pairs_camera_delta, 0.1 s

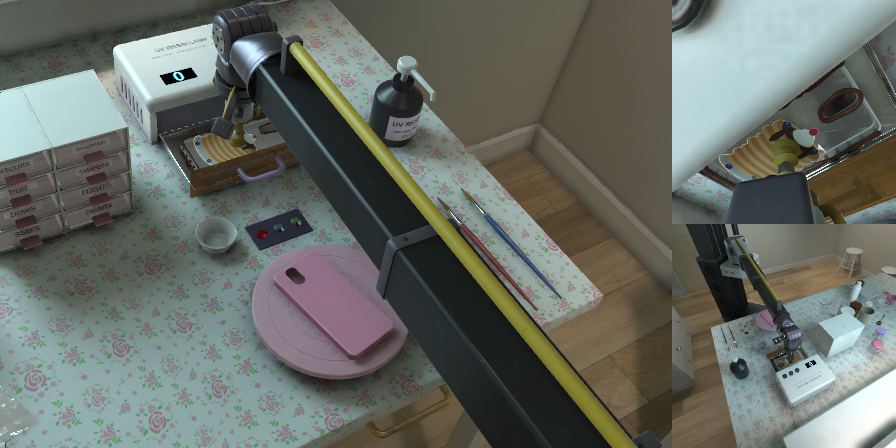R -146 -122 1197, -13 65 75, 99 4 15, 40. Camera 856, 14 -65 -75

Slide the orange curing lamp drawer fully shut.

position x=+1 y=-3 z=-3
